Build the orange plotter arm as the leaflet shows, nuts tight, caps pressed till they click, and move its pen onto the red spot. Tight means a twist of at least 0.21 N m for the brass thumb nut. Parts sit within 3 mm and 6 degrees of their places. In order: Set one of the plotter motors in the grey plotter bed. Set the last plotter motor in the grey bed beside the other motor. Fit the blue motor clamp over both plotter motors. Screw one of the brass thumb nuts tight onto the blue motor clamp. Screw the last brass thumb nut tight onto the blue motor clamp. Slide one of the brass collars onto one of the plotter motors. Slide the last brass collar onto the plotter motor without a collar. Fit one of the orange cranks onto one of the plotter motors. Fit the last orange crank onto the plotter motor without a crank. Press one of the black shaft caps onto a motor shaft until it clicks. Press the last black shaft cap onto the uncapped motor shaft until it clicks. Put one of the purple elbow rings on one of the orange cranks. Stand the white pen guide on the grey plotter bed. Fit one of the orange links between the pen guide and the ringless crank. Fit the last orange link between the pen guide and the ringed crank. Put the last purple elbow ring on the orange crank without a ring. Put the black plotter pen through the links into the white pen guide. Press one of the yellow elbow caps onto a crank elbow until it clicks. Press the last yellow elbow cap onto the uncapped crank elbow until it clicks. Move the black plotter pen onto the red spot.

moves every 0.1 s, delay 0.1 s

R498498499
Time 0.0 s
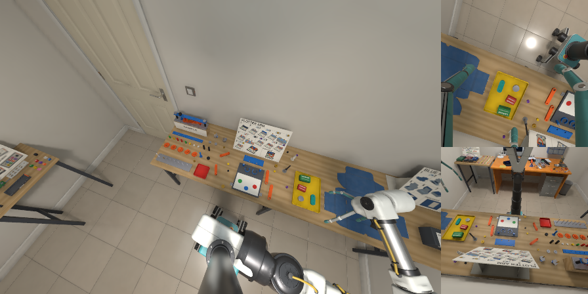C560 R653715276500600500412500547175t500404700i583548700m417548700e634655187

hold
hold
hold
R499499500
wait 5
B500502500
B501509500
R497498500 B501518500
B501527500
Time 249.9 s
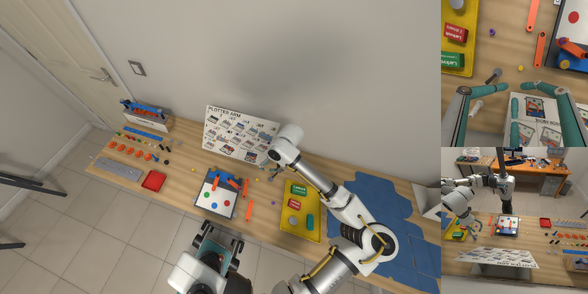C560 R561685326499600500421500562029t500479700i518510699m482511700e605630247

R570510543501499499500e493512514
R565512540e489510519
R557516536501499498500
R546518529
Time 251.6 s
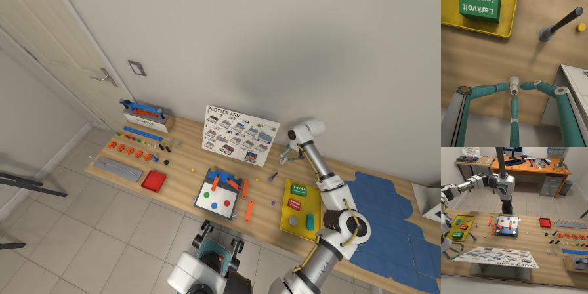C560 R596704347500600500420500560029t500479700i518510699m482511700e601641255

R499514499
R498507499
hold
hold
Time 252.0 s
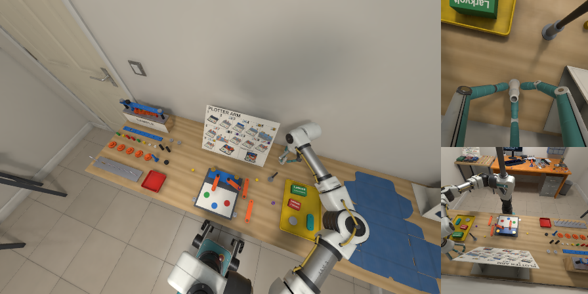C560 R596710348500600500420500560029t500479700i518510699m482511700e602644255

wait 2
Rt500506500i496498501m505497500
hold
Rt500506500i496498500m505497500
Rt500506500i495497500m505497500
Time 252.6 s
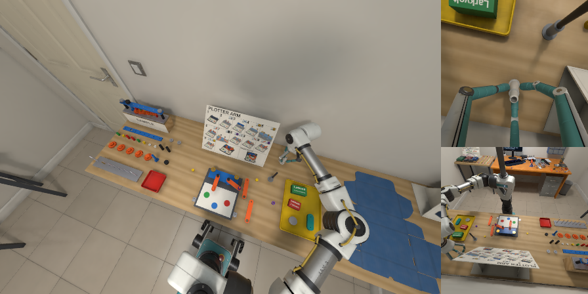C560 R595710348500600500420500560021t500484700i515509700m486509700e602644255

Rt500502500i495497500m501499500
Rt500503498i496498498m504497498
Rt500509496i488493495m512492495
Rt500513495i485491493m517490493
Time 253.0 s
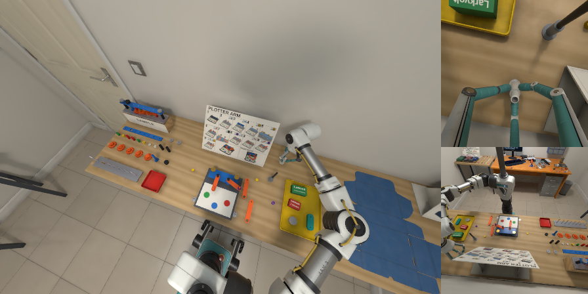C560 R596710348500600500420500560017t500486699i513508700m487507700e602644255

Rm516491494
hold
hold
R499486497
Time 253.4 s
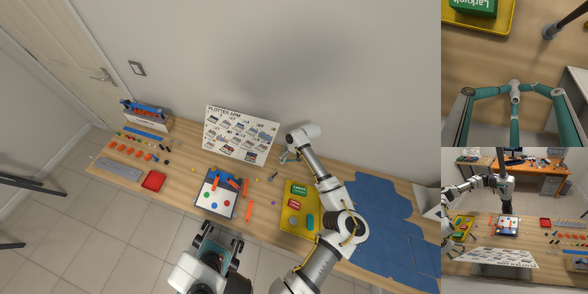C560 R595710348500600500420500560015t500487699i512507699m488507700e602644255

R499472493
R500455482500501500500
R500447468
R502452447e527480459
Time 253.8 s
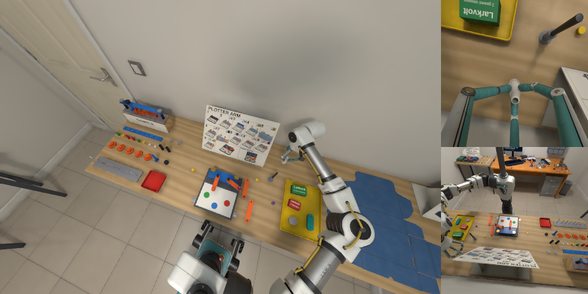C560 R596701344500600500420500560015t500487699i512507699m488507700e603641253

R503462429e536485441
R504476416t500513496i484490493m518490492e539492431
R504486410t500514495i482489492m520489491e537500425
R504493408t500516494i480487491m522488490e533505420
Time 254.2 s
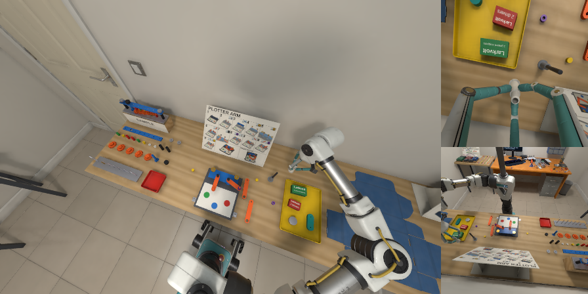C560 R597689323501600501421500561015t500487699i512507699m488507699e613635236

R504496407
R504496407498501501500t500516495i480488491
R504496409t500515495
R502497416
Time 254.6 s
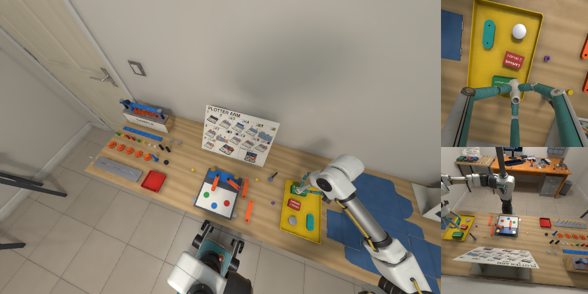C560 R599688293501600501421500561015t500488699i513507699m489508699e623637210

R502497425
R501497440
R501497455
R500498472e498503474
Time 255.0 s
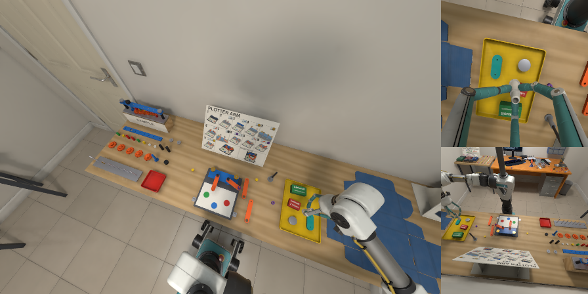C560 R600687269500600500421500561015t500487699i513507699m489508699e625642185

Rt500510497i485492494m514490494
hold
hold
Rm515491494
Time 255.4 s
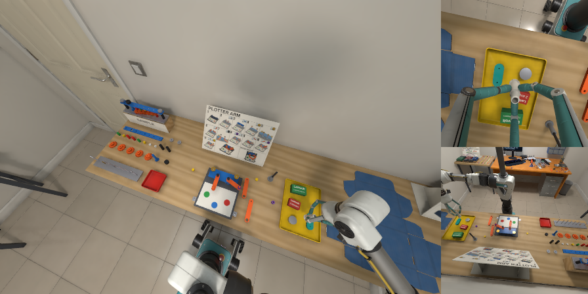C560 R601688266500600500421500561015t500487699i512507699m488507699e625642182

hold
B499502500
B498508500
B495518500
